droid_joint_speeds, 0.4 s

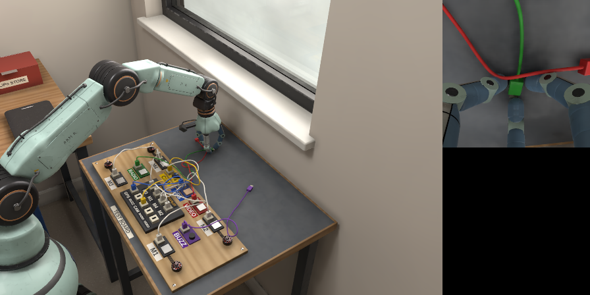R joints 8 50 61 -1 56 -34, 635 -98 17, 6 -5 -100, 89 45 3, 22, tips 0 -19 147, 17 10 147, -16 9 146. Torso joints 227. Base. Camera -310 -828 934, 64 46 -61, 59 -81 0

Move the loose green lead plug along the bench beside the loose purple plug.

[-0.01, -0.05, 0.08, -0.03, -0.01, 0.39, 0.85, 0.000, 0.001, -0.003, -0.004, 0.000, -0.003, 0.000, 0.000, 0.000, 0.000, 0.000, 0.000, 0.000]
